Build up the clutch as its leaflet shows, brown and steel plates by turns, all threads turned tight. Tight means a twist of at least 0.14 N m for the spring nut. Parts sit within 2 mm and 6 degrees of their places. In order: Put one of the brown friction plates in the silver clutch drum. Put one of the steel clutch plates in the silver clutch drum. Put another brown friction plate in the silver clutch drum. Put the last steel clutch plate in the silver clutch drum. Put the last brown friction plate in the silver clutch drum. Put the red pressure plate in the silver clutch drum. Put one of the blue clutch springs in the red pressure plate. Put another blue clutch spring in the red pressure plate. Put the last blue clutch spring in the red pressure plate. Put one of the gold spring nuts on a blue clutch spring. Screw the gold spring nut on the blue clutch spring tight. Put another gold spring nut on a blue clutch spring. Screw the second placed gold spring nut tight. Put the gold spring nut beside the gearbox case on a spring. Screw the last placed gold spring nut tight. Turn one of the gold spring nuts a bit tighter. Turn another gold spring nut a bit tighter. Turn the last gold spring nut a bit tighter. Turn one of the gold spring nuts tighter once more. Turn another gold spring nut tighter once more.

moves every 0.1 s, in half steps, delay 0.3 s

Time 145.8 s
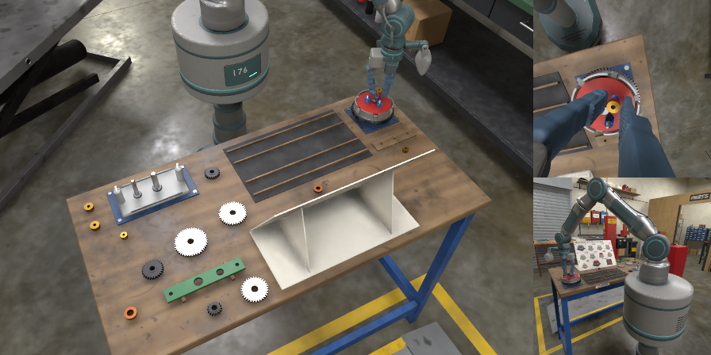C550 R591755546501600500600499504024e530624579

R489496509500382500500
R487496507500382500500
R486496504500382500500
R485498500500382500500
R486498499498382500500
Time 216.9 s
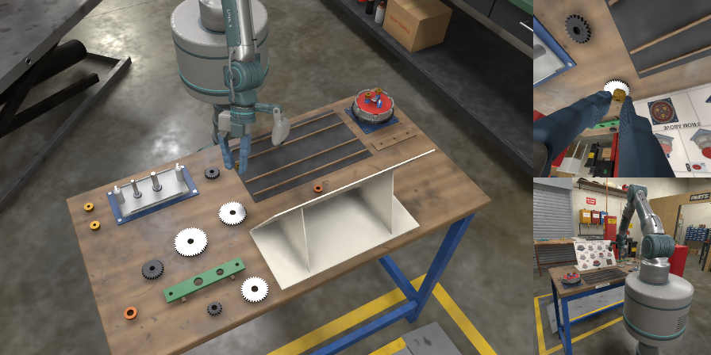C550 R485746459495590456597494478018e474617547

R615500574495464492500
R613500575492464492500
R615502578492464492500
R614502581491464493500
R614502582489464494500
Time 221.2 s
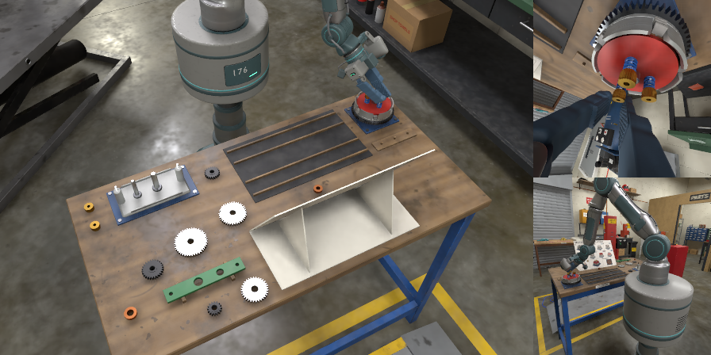C550 R592750535562569463552499585018e522617578

R497490502
R497484502
hold
hold
hold
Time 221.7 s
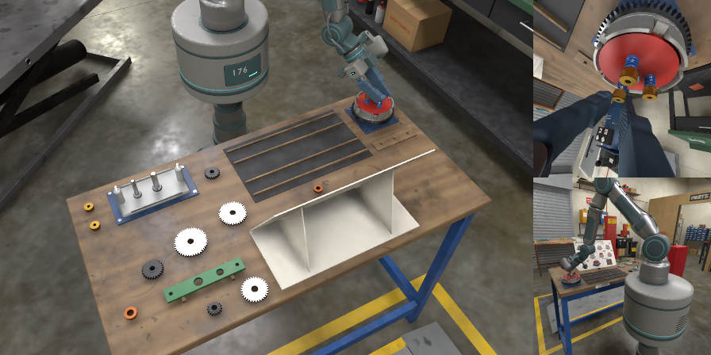C550 R592749535562568462552499585018e521616579

hold
hold
R498498501502500499500
R498504501
R497508499
R497508499
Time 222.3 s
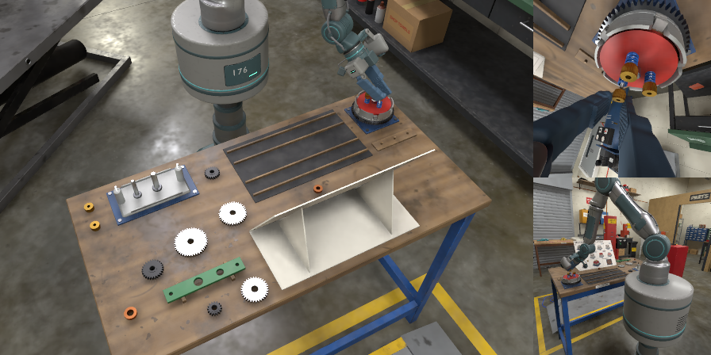C550 R592748535563568462552499585018e520615579

R498506501
R498502501
R498496501
hold
hold
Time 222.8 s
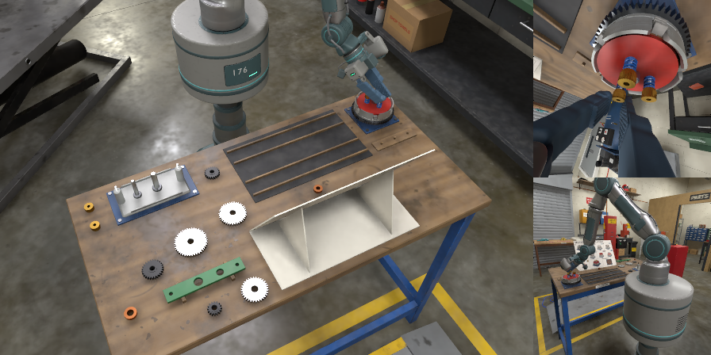C550 R592750535563568463552498585018e522617578

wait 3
R497496499500500500510
R497496499500500500507
hold
hold
R496498500501500502500
R497500502500496512500
R494504506502488525500
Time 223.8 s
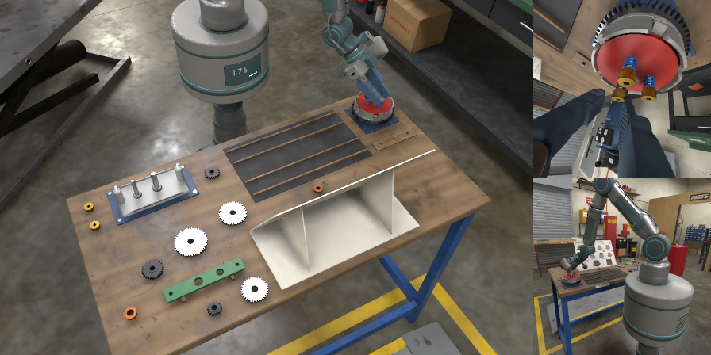C550 R593750535563569463552499585028e522617578

R492506507506480541500
R489506508508474550500
R486504502506480543500
R490500502505486526500
R492500502505490517500
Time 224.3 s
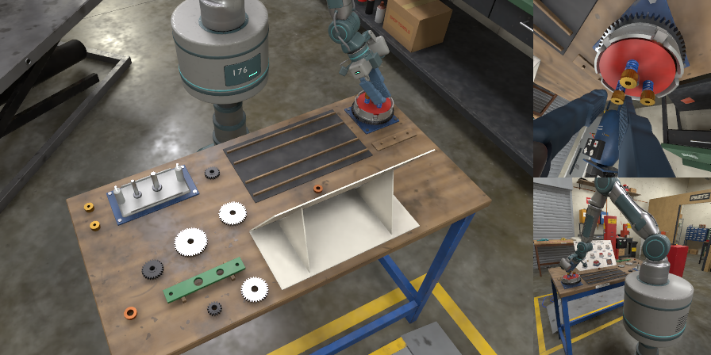C550 R592751536552580469544506589025e520615579

R492500502506490515500
R494500502506490515500
R492500502504490515500
R492500502506490515500
R491502504509484525500
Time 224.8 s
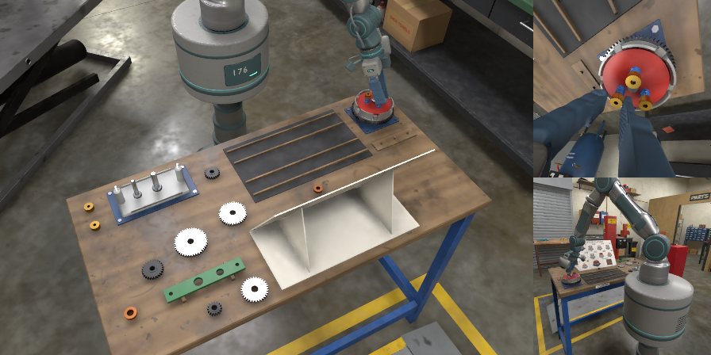C550 R591752537533592480529510595025e521616580

R489502504518474537500
R490502504518476537500
R492500501513482527500
R492500501507490513500
hold
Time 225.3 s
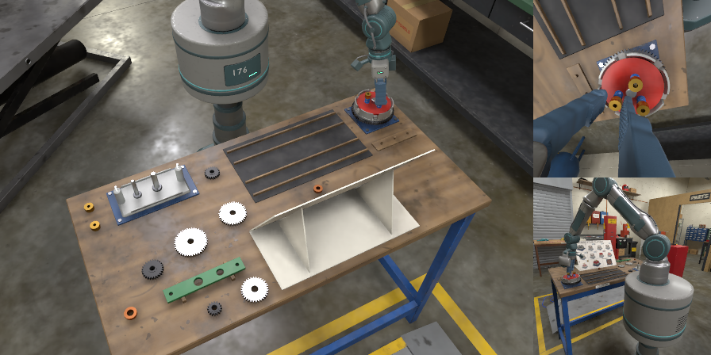C550 R589753538513599493512506599025e524620577

hold
R498496500500500500500
hold
R498498500500500500475
R498498500
